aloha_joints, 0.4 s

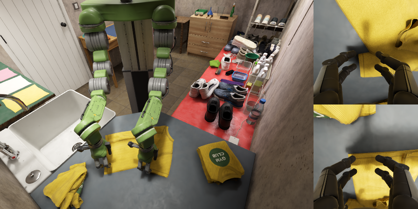R joints -9 26 51 25 135 126 -47, 627 -116 911, -1 0 -100, -98 -19 1, 46, tips 19 -31 147, 18 31 147, -18 31 147, -18 -31 146. L joints -9 35 37 29 45 -126 32, 649 104 913, 0 -1 -100, -93 37 0, 46, tips 19 31 147, 18 -31 147, -18 -31 146, -18 31 146. Torso joints 712. Base. Camera 980 177 1621, -72 -4 -69, -1 100 -5
[-0.161, 0.605, 0.653, 0.512, 0.787, -2.205, 0.566, 0.36, 0.019, 0.031, 0.147, 0.018, -0.031, 0.147, -0.018, -0.031, 0.146, -0.018, 0.031, 0.146, -0.150, 0.446, 0.885, 0.433, 2.359, 2.206, -0.817, 0.37, 0.019, -0.031, 0.147, 0.018, 0.031, 0.147, -0.018, 0.031, 0.147, -0.018, -0.031, 0.146, 0.712, 0.000, 0.000, 0.000]

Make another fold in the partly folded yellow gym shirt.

[-0.097, 0.774, 0.474, 0.451, 0.713, -2.087, 0.453, 0.36, 0.019, 0.031, 0.147, 0.018, -0.031, 0.147, -0.018, -0.031, 0.146, -0.018, 0.031, 0.146, -0.176, 0.731, 0.584, 0.354, 2.449, 2.056, -0.720, 0.37, 0.019, -0.031, 0.147, 0.018, 0.031, 0.147, -0.018, 0.031, 0.147, -0.018, -0.031, 0.146, 0.712, 0.000, 0.000, 0.000]
